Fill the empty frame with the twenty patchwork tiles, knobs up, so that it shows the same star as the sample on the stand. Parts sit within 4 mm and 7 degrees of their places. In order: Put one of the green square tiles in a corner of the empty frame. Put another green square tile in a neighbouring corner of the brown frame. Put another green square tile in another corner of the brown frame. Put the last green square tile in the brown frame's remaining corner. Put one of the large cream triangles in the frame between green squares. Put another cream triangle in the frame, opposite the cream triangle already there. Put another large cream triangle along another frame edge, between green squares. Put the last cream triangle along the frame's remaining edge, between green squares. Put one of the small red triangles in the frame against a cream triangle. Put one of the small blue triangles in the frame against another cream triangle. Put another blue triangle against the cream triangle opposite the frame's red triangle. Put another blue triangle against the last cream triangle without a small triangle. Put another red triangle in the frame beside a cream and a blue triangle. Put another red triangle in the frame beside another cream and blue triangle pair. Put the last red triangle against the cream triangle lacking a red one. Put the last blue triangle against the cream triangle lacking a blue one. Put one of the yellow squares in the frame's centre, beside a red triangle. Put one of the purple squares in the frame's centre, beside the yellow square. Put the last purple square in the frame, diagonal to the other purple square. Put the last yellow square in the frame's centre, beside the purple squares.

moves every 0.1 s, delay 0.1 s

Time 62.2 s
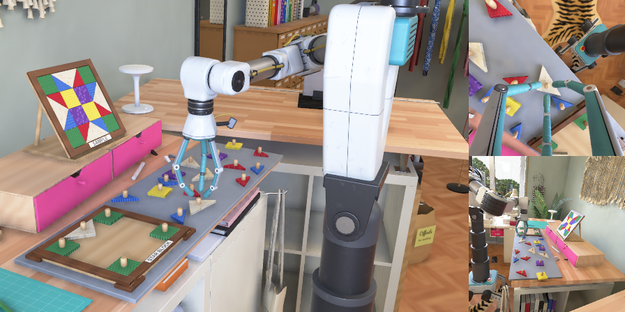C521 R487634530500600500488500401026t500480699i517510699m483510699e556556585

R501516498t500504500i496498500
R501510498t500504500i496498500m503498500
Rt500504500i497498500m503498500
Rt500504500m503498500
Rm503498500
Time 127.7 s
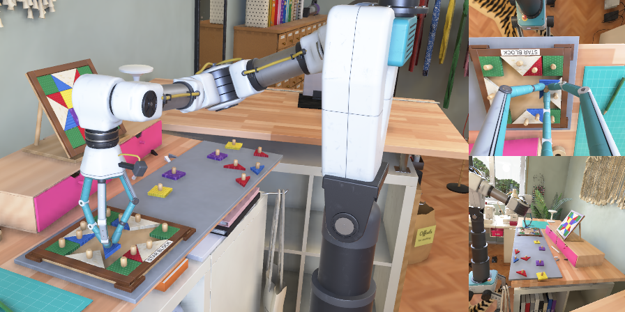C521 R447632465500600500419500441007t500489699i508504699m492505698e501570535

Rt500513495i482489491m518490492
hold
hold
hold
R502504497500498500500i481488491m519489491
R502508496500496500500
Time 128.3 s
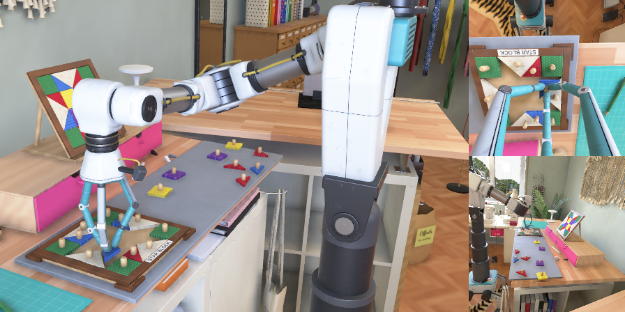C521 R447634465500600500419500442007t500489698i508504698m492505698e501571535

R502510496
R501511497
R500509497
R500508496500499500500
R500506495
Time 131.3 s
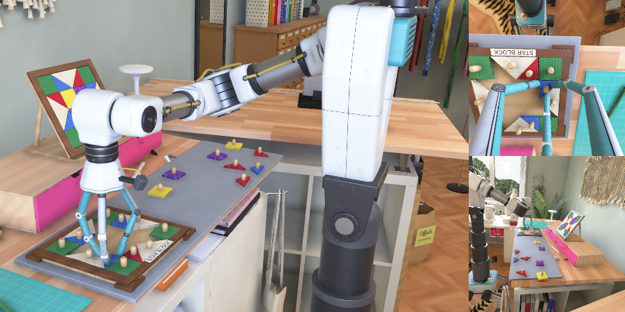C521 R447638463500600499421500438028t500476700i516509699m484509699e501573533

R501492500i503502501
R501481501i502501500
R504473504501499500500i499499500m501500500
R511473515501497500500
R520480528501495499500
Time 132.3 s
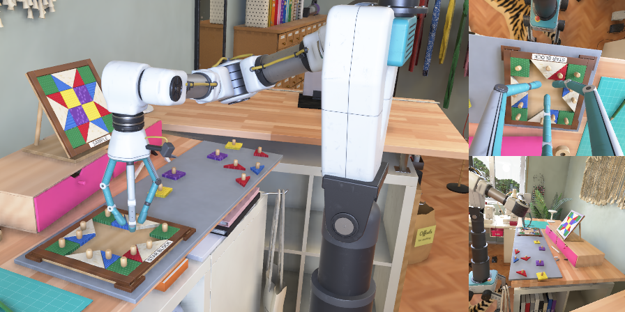C521 R458628481500600500428499431028t500480700i517510700m483510700e510569551

R541501560501488499500
R541501560501488499500e567481559
R541501560501488499500
R541501560501489499500
R541501560501489499500
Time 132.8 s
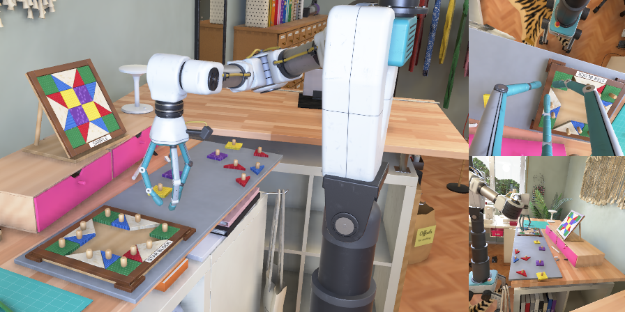C521 R474628505499600500440499420028t500480700i517510700m483510700e532565572

R541501560500489499500
R541501560500488499500
R541501560500488499500
R541501560501488499500
R541500559501489500500
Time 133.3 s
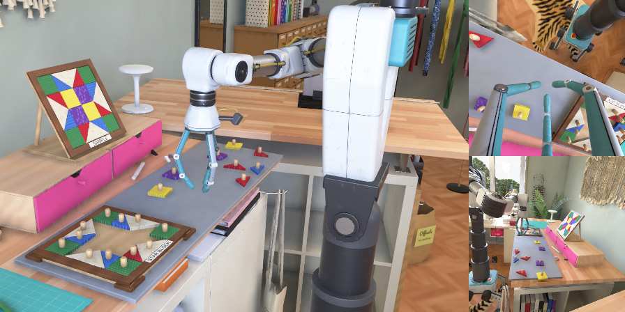C521 R490628530500600499453499412028t500480700i517510700m483510700e560557586

R541500560501489500500
R541500560501489500500
R541501559501489499500
R539502556501489499500
R534503550501490499500
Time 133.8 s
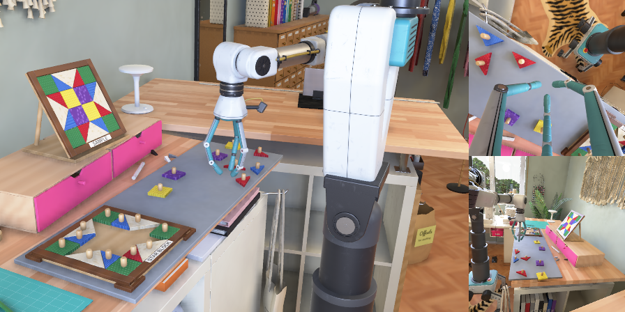C521 R506628555500600500468500405028t500480700i517510700m483510700e589546590

R526505537500493500500
R517507524500495500500
R509508511
hold
hold
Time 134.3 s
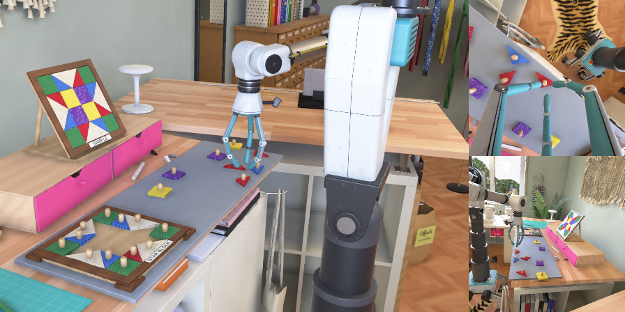C521 R516629570500600499477499403028t500480700i517510700m483510700e604538588

R500502498
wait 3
R500502498
R499508499
R497514499
R497520499
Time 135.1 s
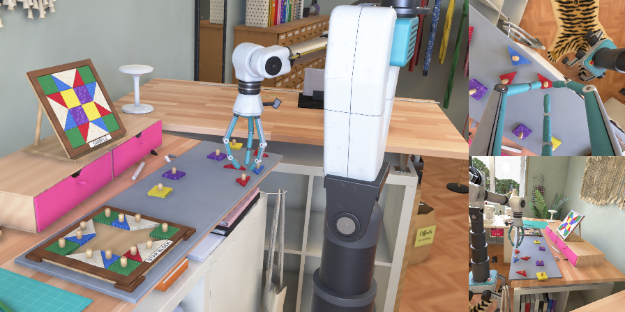C521 R516631570500600500477500403028t500480700i517510700m483510700e604538588

R498522499t500503500i497498500m503498500
R500520498t500505500i495497500m505497500
R501516498t500505500i495497500m505497500
Rt500505500i495497500m505497500
R501506498t500501499i498499499m502498499
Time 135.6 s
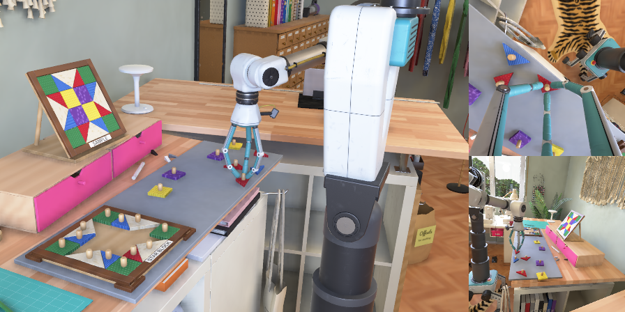C521 R516638571500600500477500403018t500484700i513507700m487508700e602541588

Rt500507498i491495497m509494497
Rt500502500i499499500m501499500
Rt500504499i494496498m506497498
Rt500512496i484491493m516491493
Rt500517493i478487489m522487489
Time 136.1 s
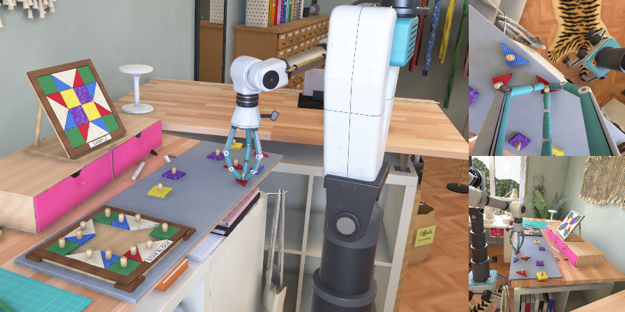C521 R516639571500600500477500403009t500488699i509505699m491505699e602541588

Rt500514494i481489491m519489491
Rt500512495i483490492m516490492
R501497497m517489492
R501491497t500514495i480488491m519488491
R500479496t500516494i478487490m521487490
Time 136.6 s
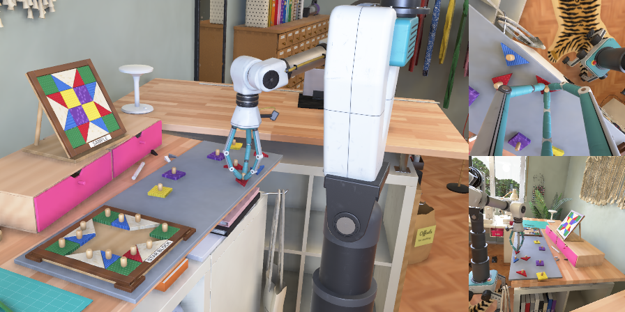C521 R516638571500600500477500403007t500489698i508505699m492505698e602541588

R497470493501501500500i478487489m522487489
R488471483500504499500
R478477471500507499500m521487490e475505505
R467487458500511499500
R458494448500513499500
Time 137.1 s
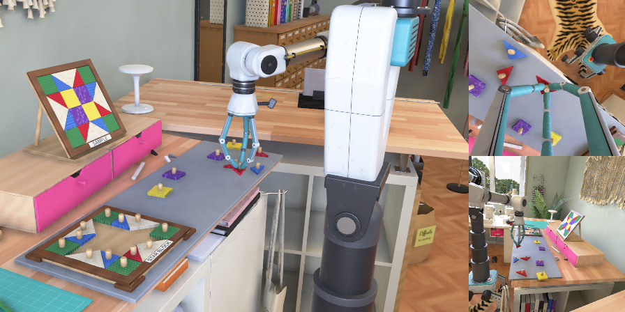C521 R512629566500600500473500404007t500489698i508505698m492504698e600540589

R454499442500515500500
R452501439500516500500
R452501439500516500500
R452501438500516500500e433521489
R452501439500516500500
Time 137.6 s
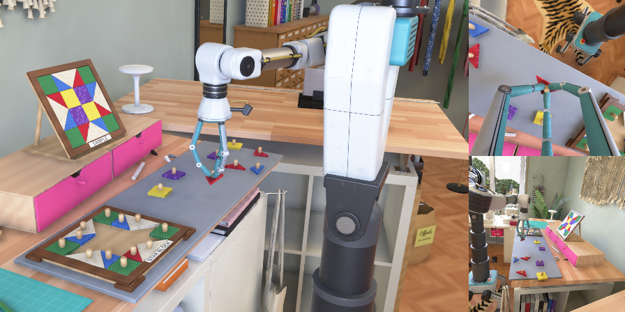C521 R493628544500600500454500411007t500489698i508505698m492504698e574552589

R452501439500516500500
R452501439500516500500
R452501438500516500500
R452501439500516501500
R453501439500516501500
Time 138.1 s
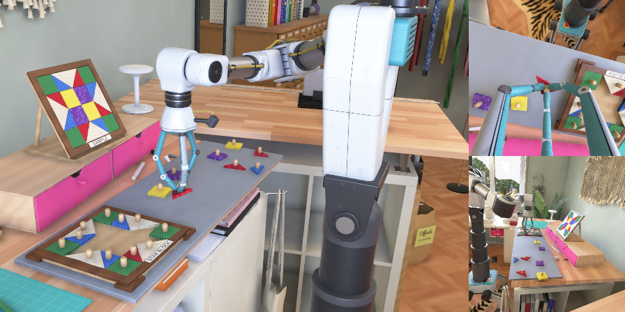C521 R474628521501600500435500424007t500489698i508505698m492504698e543560580

R453501439500516501500
R453501439500515500500
R452501439500515500500
R452500439500516500500e455500457
R452500439500516501500
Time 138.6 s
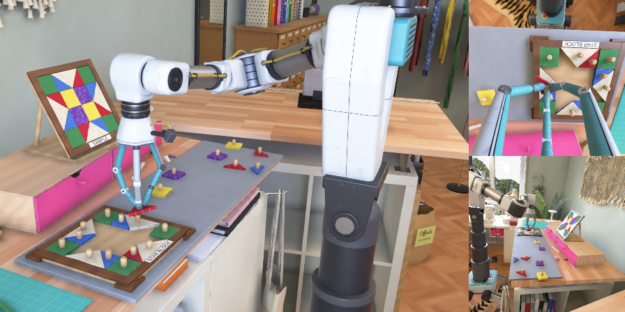C521 R454628498501600500421501439007t500489698i508505698m492504698e519566561

R453500440500516501500
R456503443500515501500
R460506448500514501500
R469512460500510501500
R480517473500507501500
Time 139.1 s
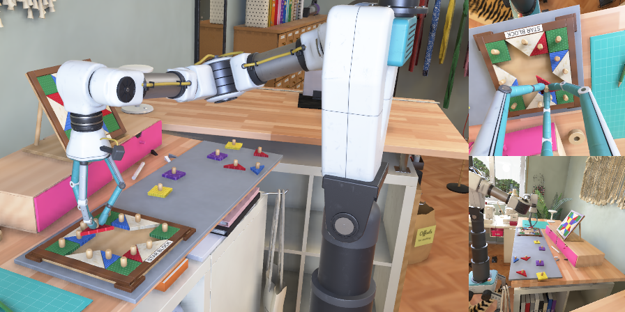C521 R436629476501600500410501457007t500489698i508505698m492504698e501566539

R490517486
R496514494
hold
R501505498
hold
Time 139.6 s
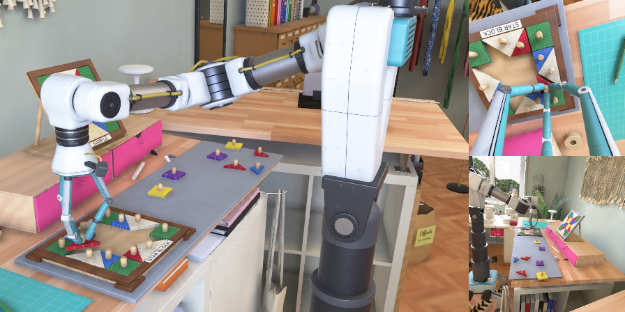C521 R432634471500600500408500461007t500489698i508505698m492504698e498568531

hold
hold
R501504498
R501506498
R501509498
R501509498
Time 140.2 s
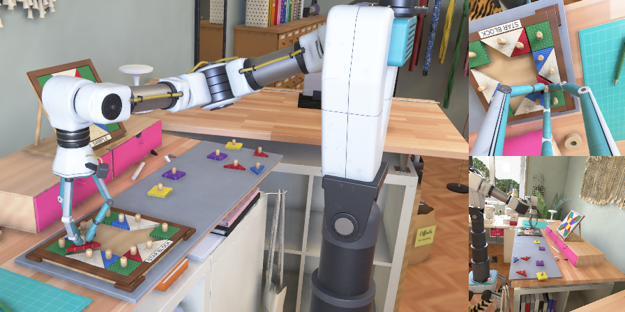C521 R432635471500600500408500461007t500489698i508505698m492504698e498569531

R500509497
R499508496
R498506496
R498505496
hold
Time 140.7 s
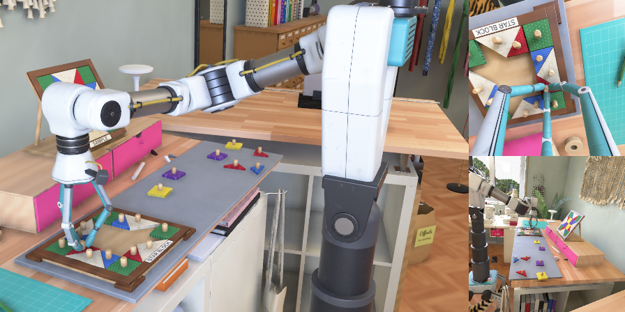C521 R432637471500600500408500461007t500489698i508505698m492504698e498570530

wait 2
Rt500513496i484490493m517490493
Rt500504499i494496498m506496498
Rt500499500i501500500m499500500
Rt500499500i501501500m499501500
Rt500499500i501501500m499501500
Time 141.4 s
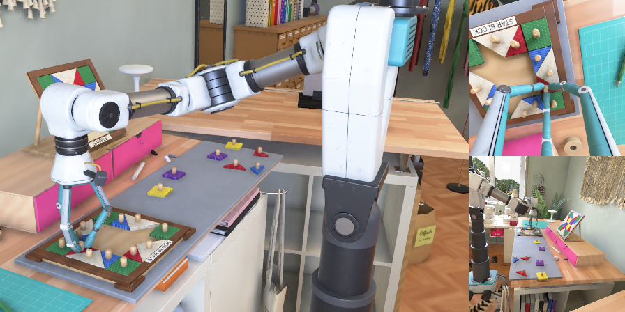C521 R431638470500600500408500461010t500487699i509505699m491505699e498570530

Rt500498500i502501500m498501500
Rt500494500i506503500m494504500
Rt500494500i506504500m494504500
Rt500497501i505503501
Rm498501501
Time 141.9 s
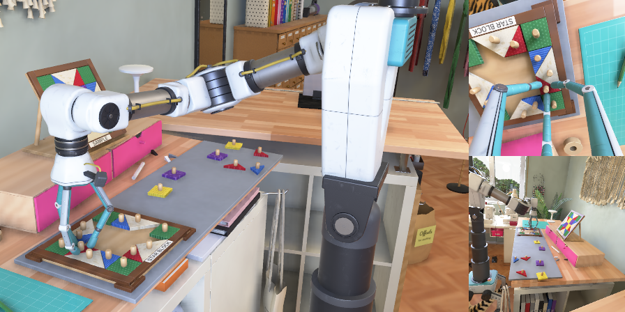C521 R431638470500600500408500461024t500480699i515509699m485509699e498570529

hold
Ri501501500
R501500499m499501500
R501497499
R501492499
R502482500
R504475503
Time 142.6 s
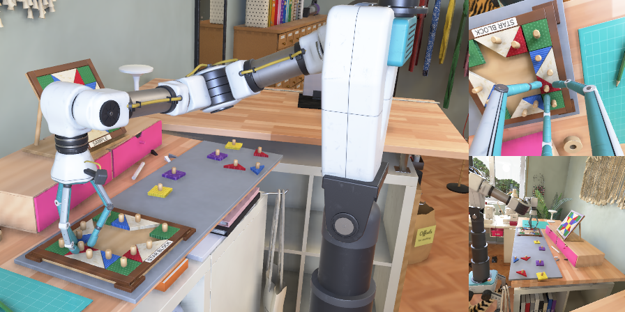C521 R432636470500600500408500461027t500481700i517510699m483510700e498570530

R510474514e508486530
R518480527500501500500t500499500e516489542
R527489542
R534495552500502499500
R538498558
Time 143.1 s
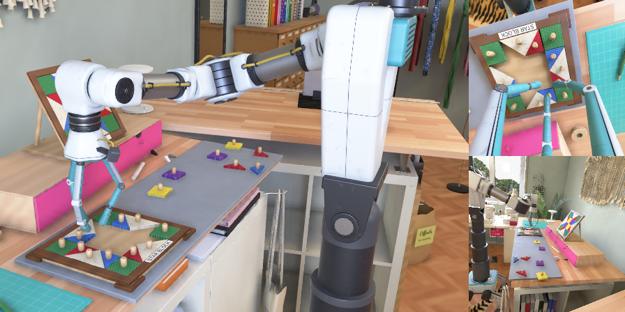C521 R437628480499600500408499462027t500480700i517510699m483510700e501566539

R540500560501502499500
R540501560501502499500
R540501560
R540500561500502499500
R540501561e562488553
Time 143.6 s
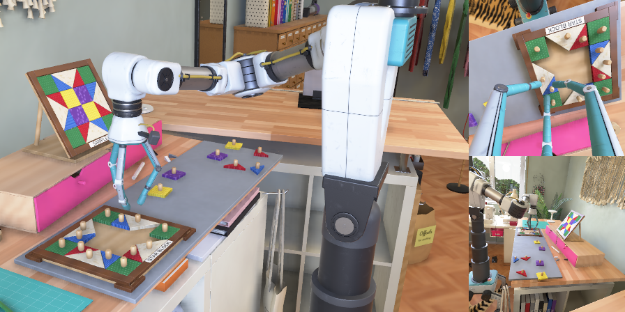C521 R453628504500600500407499464027t500480700i517510699m483510700e518567560

R540501561501502499500
R539500561501502499500
R540500560
R540501560500502499500
R540501560
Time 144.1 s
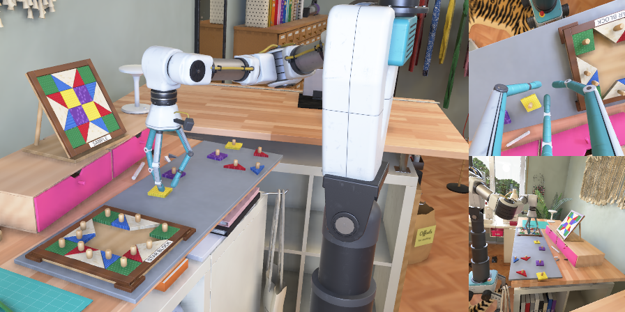C521 R468628529500600500406500467027t500480700i517510699m483510700e540564577

R539500561501502500500
R540500561501502500500
R539500561
R540500560501502499500
R540501560
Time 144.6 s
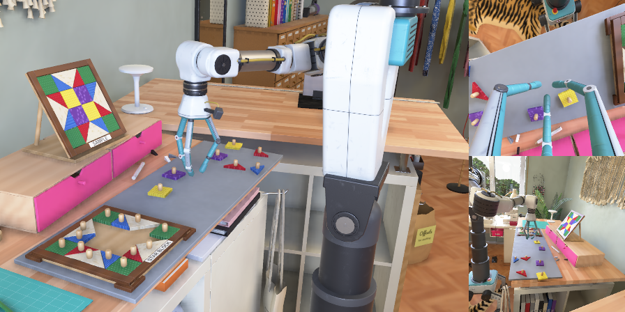C521 R484628554500600500405499469027t500480700i517510699m483510700e566557587

R540500560500502499500
R540501561500502500500
R539500561500502500500
R539500561
R539500560501502500500
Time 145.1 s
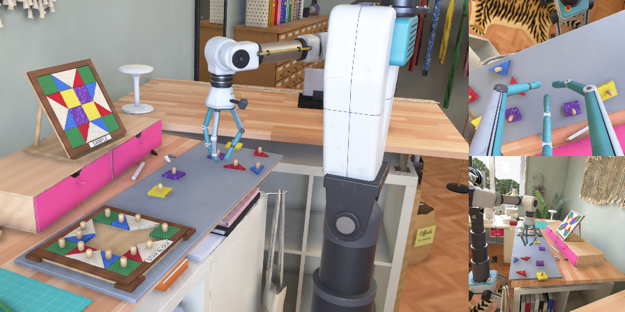C521 R500628578500600499404500471027t500480700i517510699m483510700e589547590

R540500561
R540500561501502500500
R540500561
R540500561501502500500
R539500560
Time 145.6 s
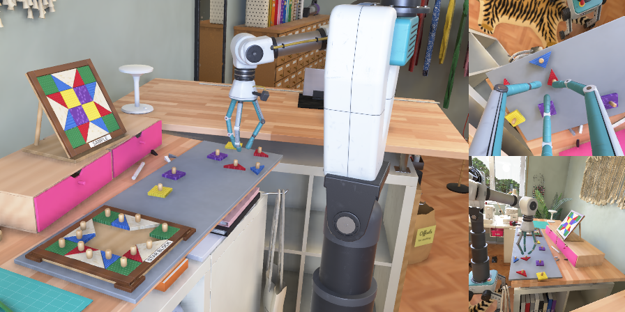C521 R515628603500600500404500473027t500480700i517510699m483510700e605537588

R538501557501502499500
R534502552500502500500
R526504539
R518506526501501500500
R510506512
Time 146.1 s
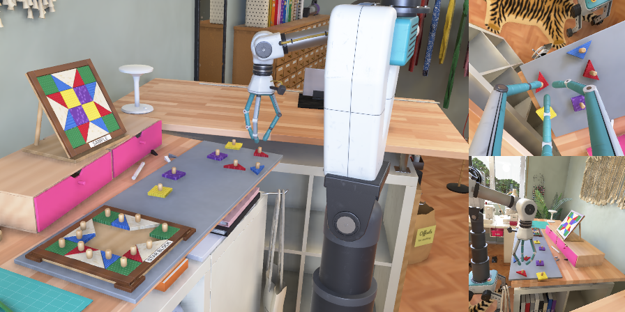C521 R528629624500600499403500476027t500480700i517510699m483510700e613531586

R504505504
R501503500
hold
hold
hold
R499506499
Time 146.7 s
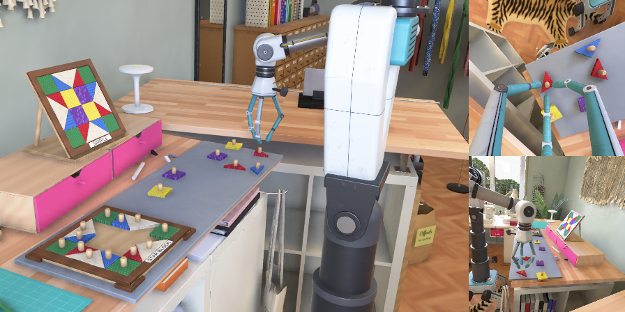C521 R530630626500600500403500476027t500480700i517510699m483510700e613531585

R498513499
R499519499
R500521499t500503500i498498500m502498500
R501518499t500505500i496497500m504497500
R501514499t500505500m504497500
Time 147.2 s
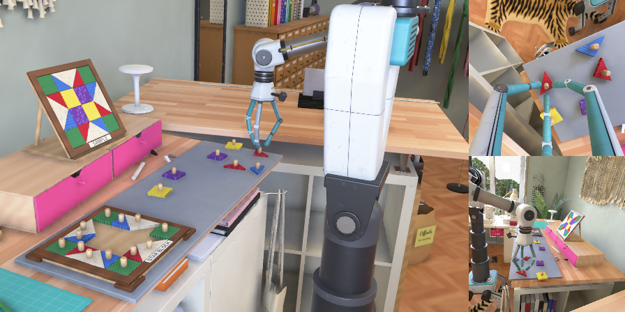C521 R529635627500600500403500476026t500480700i517510699m483510700e612532586

R501509499t500505500i496498500m505498500
Rt500505500i496498500m505498500
R500502498t500503499i496498499m504498499
Rt500510496i488493495m512493495
Rt500513495i484491493m516491493
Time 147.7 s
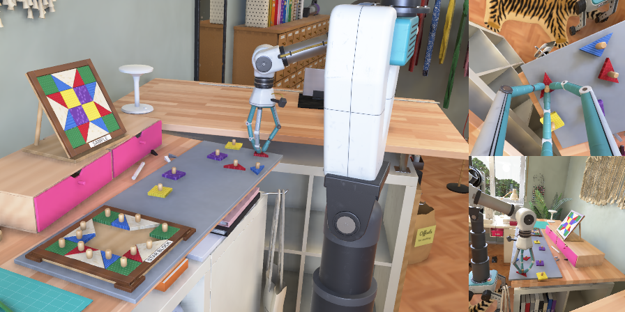C521 R530639627500600500403500476011t500488699i511506699m490506700e611533586

Rt500514495i483490493m517490492
Rt500516494i480488491m520488491
hold
Rm519488491
R501496499t500514495
R501490498
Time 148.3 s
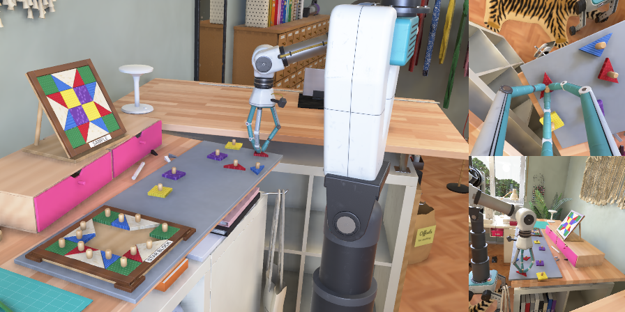C521 R529639627500600500403500476007t500491698i509505698m492506698e611533586

R500478497
R498470493500499500500i481489492
R492470482500495500500
R485476469500491500500
R477486454500487500500
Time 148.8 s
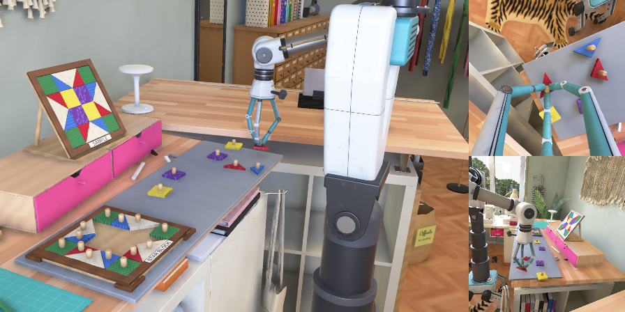C521 R529631625500600500403500475007t500490698i509505698m492505698e613531586

R471494443500484499500i482489492m518488492
R468498436500482499500
R467500433500480500500e470520509
R466500432500480500500
R466500433500480500500
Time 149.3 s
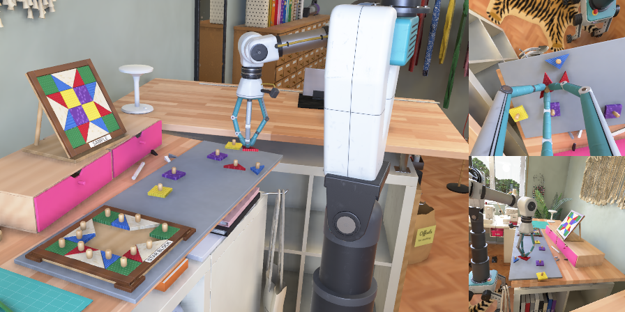C521 R518628604500600500411500455007t500490698i509505698m492505698e608535587

R466500432499480500500
R467501432499480500500
R467501431499480500500
R467501431500480500500
R466501431500481500500e452523501
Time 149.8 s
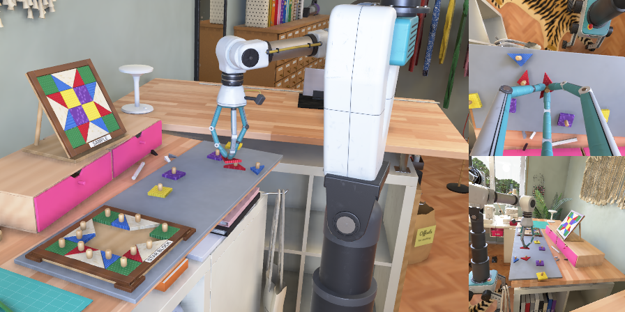C521 R504628579500600500427500432007t500490698i509505698m492505699e595543590

R466501432500481500500
R466501432500481500500t500513495i483489492m517489492
R467501432500480500500
R467501431500480500500
R467501431500480500500
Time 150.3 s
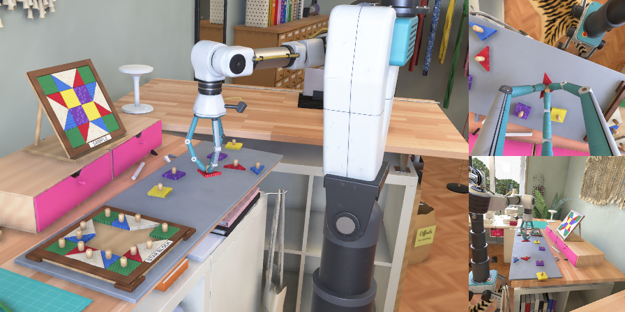C521 R490628553500600500447500415007t500490698i509505698m492505698e573554589

R467501431500480500500t500514495i482488491m518488491
R466501432500480500500
R466500432500480500500
R467500431500480500500e447508475
R467501431500481500500e448505473
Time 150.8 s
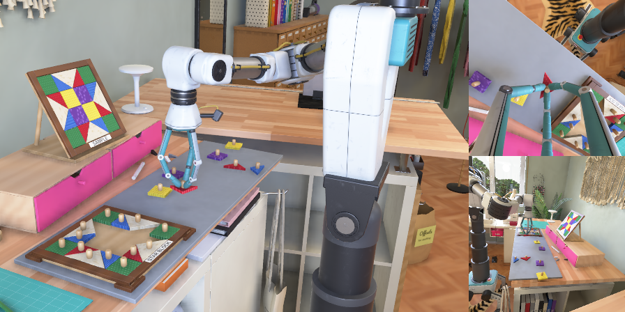C521 R476628527500600500472500404007t500490698i509505698m492505698e547563580

R467501432500481500500
R469504436500482500500
R472506441500483501500
R479512455499487501500
R486517470499491501500
